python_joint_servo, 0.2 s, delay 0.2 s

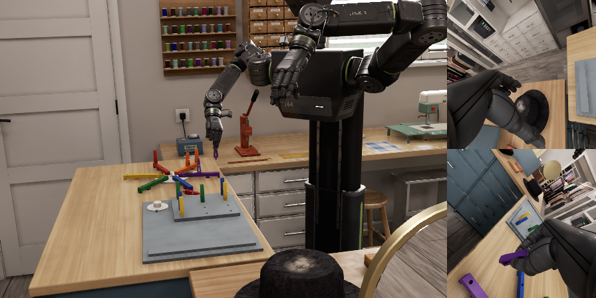R joints 74 140 -117 142 123 -29 -93, 187 -348 132, 22 -1 -97, 61 78 13, 2, tips 13 28 104, 13 48 105, 6 38 53, -8 35 47, -18 35 43. L joints 134 46 -117 107 88 -68 60, 537 184 396, 0 0 -100, -100 0 0, 81, tips 13 10 103, 18 -89 104, 3 -90 105, -11 -90 102, -24 -88 86. Torso joints 873. Base. Camera 1495 783 557, -74 -62 -24, -63 77 -4
right.servo_j([1.286, 2.436, -2.048, 2.470, 2.147, -0.506, -1.629])
right.gripper.move(0.002)
right.move_thumb(0.013, 0.028, 0.104)
right.move_index(0.013, 0.048, 0.105)
right.move_middle(0.006, 0.038, 0.053)
right.move_ring(-0.008, 0.035, 0.047)
right.move_little(-0.018, 0.035, 0.043)
left.servo_j([2.339, 0.810, -2.038, 1.864, 1.545, -1.185, 1.040])
left.gripper.move(0.081)
left.move_thumb(0.013, 0.010, 0.103)
left.move_index(0.018, -0.089, 0.104)
left.move_middle(0.003, -0.090, 0.105)
left.move_ring(-0.011, -0.090, 0.102)
left.move_little(-0.024, -0.088, 0.086)
torso.move(0.873)
base.move(0.000, 0.000, 0.000)

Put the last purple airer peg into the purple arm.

right.servo_j([1.318, 2.463, -2.268, 2.397, 2.158, -0.302, -1.684])
right.gripper.move(0.000)
right.move_thumb(0.013, 0.039, 0.101)
right.move_index(0.015, 0.036, 0.101)
right.move_ring(-0.008, 0.036, 0.047)
left.servo_j([2.340, 0.811, -2.038, 1.866, 1.544, -1.186, 1.041])
